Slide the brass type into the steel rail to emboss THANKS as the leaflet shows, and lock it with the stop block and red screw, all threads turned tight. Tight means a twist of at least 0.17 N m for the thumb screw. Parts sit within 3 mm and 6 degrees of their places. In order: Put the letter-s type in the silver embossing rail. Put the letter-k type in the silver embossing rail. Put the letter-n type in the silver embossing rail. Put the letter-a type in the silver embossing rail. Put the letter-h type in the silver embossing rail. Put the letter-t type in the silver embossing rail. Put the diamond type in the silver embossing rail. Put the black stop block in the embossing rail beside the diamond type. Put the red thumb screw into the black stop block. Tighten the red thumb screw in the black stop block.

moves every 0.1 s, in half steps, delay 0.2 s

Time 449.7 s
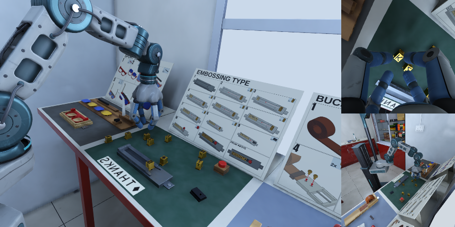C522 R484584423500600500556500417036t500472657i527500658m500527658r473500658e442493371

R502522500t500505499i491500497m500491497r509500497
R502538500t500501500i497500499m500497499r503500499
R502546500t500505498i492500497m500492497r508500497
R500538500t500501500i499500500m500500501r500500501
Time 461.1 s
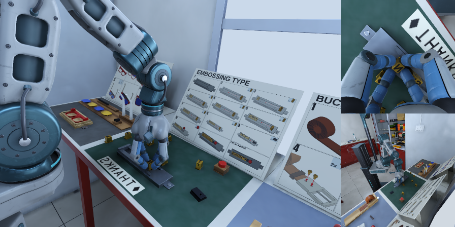C522 R492592374500600500429500570021t500480657i521500657m500520656r478500657e449480339

R500486500t500493500i505500500m500510501r495500500
R496472503502500498500m500510501
R478462517509500491500i503500501m500504501r497500501
R457458535516502483500t500499500m500499500
R432466555529502475500m500498500
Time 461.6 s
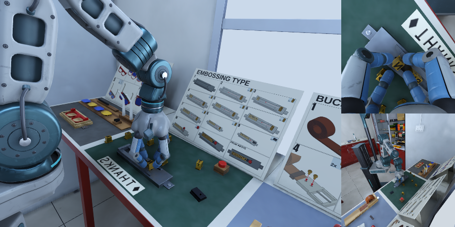C522 R492589374500600500429500570036t500474657i525500657m500528657r474500657e447480338

R421482567536502472500e392500456
R439492554529502479500e402504493
R464496530519500489500e419500527
R478498517512500496500e442498529
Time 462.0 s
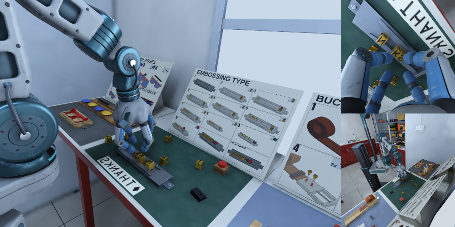C522 R480582385517597519430498571036t500473657i527500658m500528657r473500658e428479329

R482498513510500497500e460500518
R482498515510500497500e466500513
R480498517510500497500e468500513
R480500517510500497500e470500513
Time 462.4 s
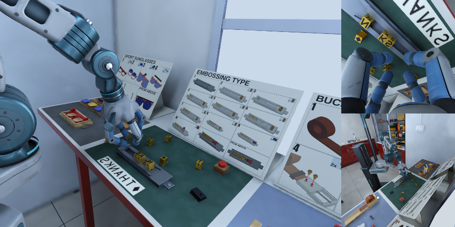C522 R474581390522593529430494571036t500473657i527500658m500528657r473500658e415479334

R482498515509500495500e471500510
R482498515509500495500e475498508
R466500531499500504500e485498519
R440504558483502521500e504500540
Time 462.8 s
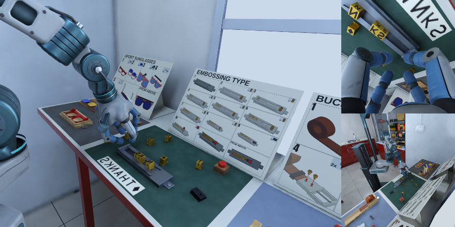C522 R470581395526589537430491571036t500473657i527500658m500528657r473500658e407478337

R424508574468502529500
R427510576456502531500
R443510561456502527500
R460508543464502518500
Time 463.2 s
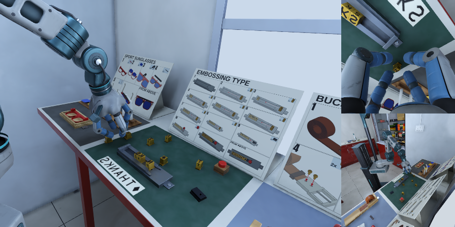C522 R457582406512597522432492573036t500473657i527500658m500528657r473500658e411480349

R479504521479500509500
R491502507
hold
R500500500500500502500
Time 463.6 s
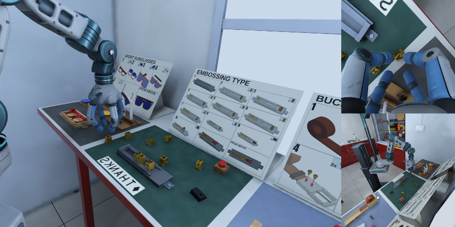C522 R449584414501600500433501574036t500473657i527500658m500528657r473500658e416483360

hold
hold
R502510500500502500500t500504500i496500499m500496500r504500499
R502522500500504500500
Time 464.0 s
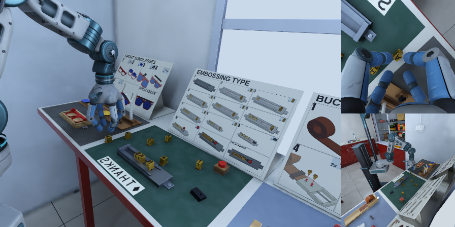C522 R449584414500600500433500574036t500473657i527500658m500528657r473500658e416483360

R502538500500506500500t500501500i498500499m500499500r503500499
R500546500502508500500t500504498i492500497m500493497r508500497
R500540500t500502499i497500499m500496499r503500499
R500526502t500505498i492500497m500491497r507500497
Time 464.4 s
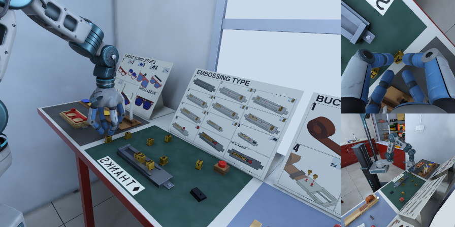C522 R449590414500600500436500577030t500476657i524500657m500525657r476500657e418485363

R500514500t500507502i494500502m500494502r506500502
R500506500t500499500i500500501m500500501r501500500
Rt500501498i495500497m500496497r505500497
Rt500505495i488500492m500490493r512500492
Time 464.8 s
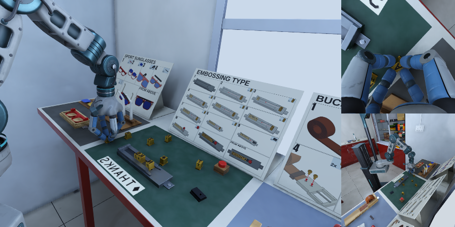C522 R449595414500600500437500578017t500481656i518500656m500517655r482500656e419486365

Ri487500492m500489493r513500492
Rr512500494
Ri489500494m500492496
hold
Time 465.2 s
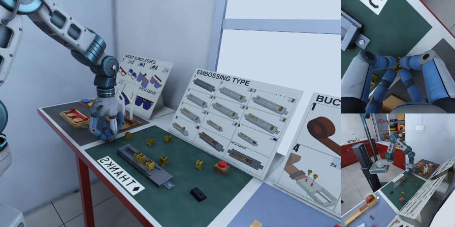C522 R449595414500600500437500578012t500483654i517500655m500514654r483500655e419486365

R500498500
R500486500
R504470497
R518452483500498500500
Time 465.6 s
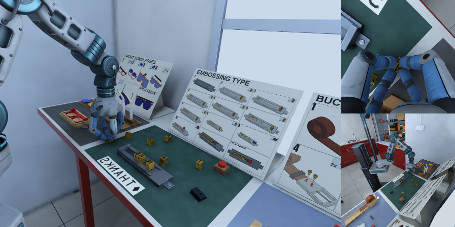C522 R449595414500600500437500578012t500483654i517500655m500514654r483500655e419486365

R539444464498496500500
R564460440498494500500
R581486423
R590500415500496500500
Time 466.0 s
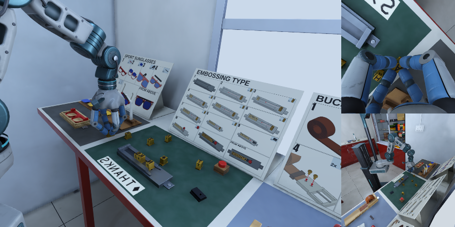C522 R455585409500600500435500576012t500483654i517500655m500514654r483500655e419482357

R592500415500496500500
R590498415500496500500
R590500415498496500500r512500494
R593500417498496500500
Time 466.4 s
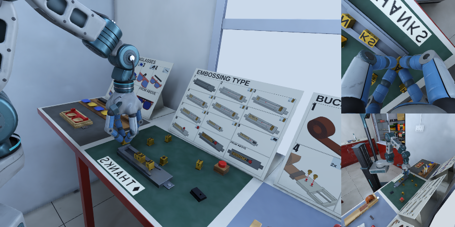C522 R474584391500600501433500574012t500483654i517500655m500514654r483500655e428481351

R591500417500496500500
R581508423500496498500
R567516435500496498500
R541524461
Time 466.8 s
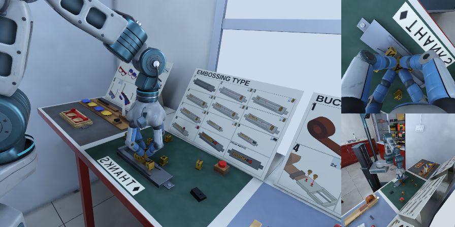C522 R493584373499600500431499572012t500483654i517500655m500514654r483500655e439481346

R518528483500498500500e519510505
R502518498
R498506502
hold
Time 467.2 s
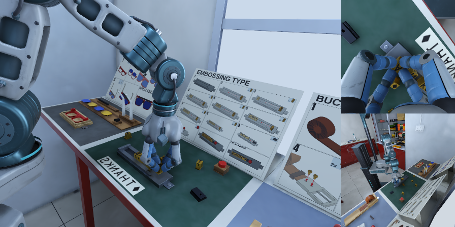C522 R500589365499600501429499571012t500483654i517500655m500514654r483500655e445483345

hold
R493508505
R486514512
R475512524
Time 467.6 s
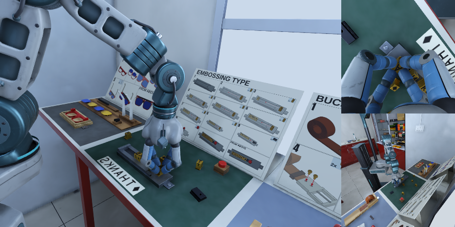C522 R500590366500600500429500570012t500483654i517500655m500514654r483500655e445483346

R467504533
R466500531
R473500524t500503499i491500496m500494497r509500495
R486498514t500501500i497500499m500498499r503500499
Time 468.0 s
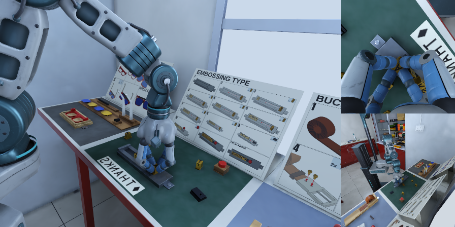C522 R495592371500600500429500570012t500483654i517500655m500514654r483500655e441483349

R493498507i499500500m500499500r501500500
Rt500501500m500499500r501500500
Ri499500499
Rt500501499
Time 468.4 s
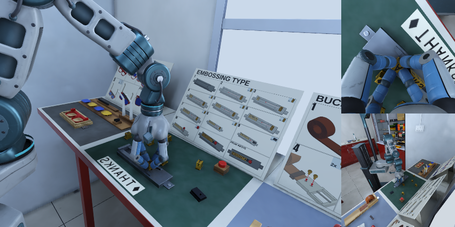C522 R492592374500600500429500570013t500483654i518500656m500515654r482500656e440483349

Ri498500499
R500498502t500497499i502500499m500503499r497500499
R500484502t500496499i503500499m500504499
R497468507r497500499
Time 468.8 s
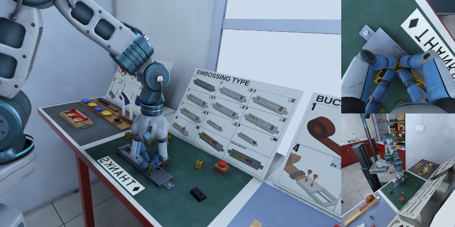C522 R492592374500600500429500570014t500482654i518500655m500515654r482500656e440483349

R481460533t500498501i504500501m500505501r497500501
R462466569500498500500t500496503i505500502m500506503r496500502
R448480599t500496503i505500502m500507503r495500502
R438494613498498500500t500496503i504500502
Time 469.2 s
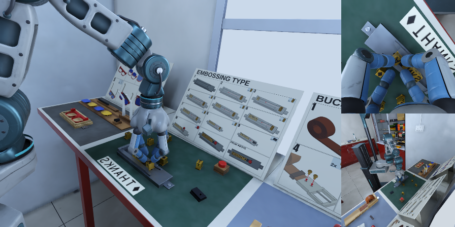C522 R490586377500600501429499570022t500479654i522500655m500519654r478500655e437482349

R435500619t500497501m500504501r497500501
R435500619500498500500m500502501
R440500612t500499500m500502501
R447500601502498500500
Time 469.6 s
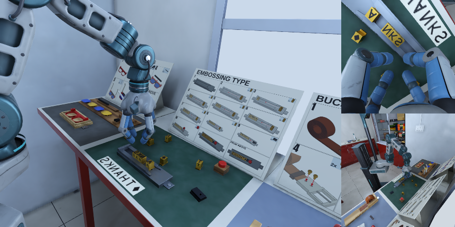C522 R477584403500600499428501569034t500473657i527500657m500526657r474500657e431485360

R461500575
R475500546
R489500520
R497500507
